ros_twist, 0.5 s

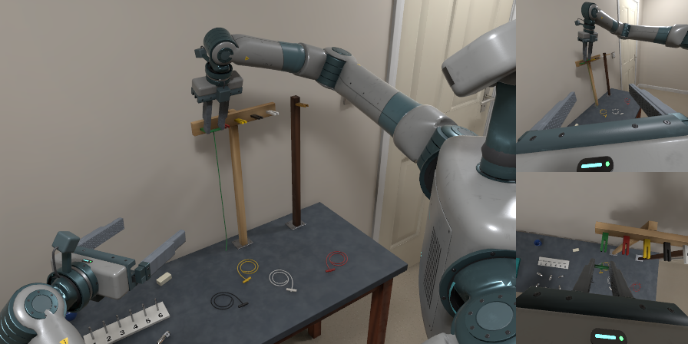R 675 -435 564, 26 -27 -93, -71 -71 0, 34. L 638 45 548, -12 -98 -16, -99 12 1, 128. Camera 257 592 1003, 24 -85 -48, -97 -25 -5

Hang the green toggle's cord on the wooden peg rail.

right_twist: {linear: {x: 0.052, y: -0.052, z: -0.010}, angular: {x: 0.00, y: 0.00, z: 0.00}}
right_gripper: {position: 0.024}
left_twist: {linear: {x: 0.001, y: 0.000, z: 0.000}, angular: {x: 0.00, y: 0.00, z: 0.00}}
left_gripper: {position: 0.128}
